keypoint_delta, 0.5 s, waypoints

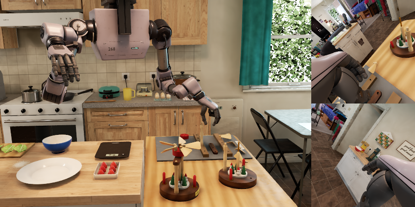R -295 134 1006, 13 97 -22, 50 -26 -83, 96, tips 15 -12 123, 26 105 124, 5 106 125, -16 106 122, -40 102 103. L 277 437 1500, 0 100 -1, -95 1 32, 27, tips 15 -26 124, 22 -68 126, 5 -68 126, -11 -40 66, -27 -38 59. Base. Camera 1485, 0 21 98, 100 2 0

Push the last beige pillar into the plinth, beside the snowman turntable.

R500500500500500500500500500 L475507600495499487500500518t500500500i500500500m500500500r500499500l500500500
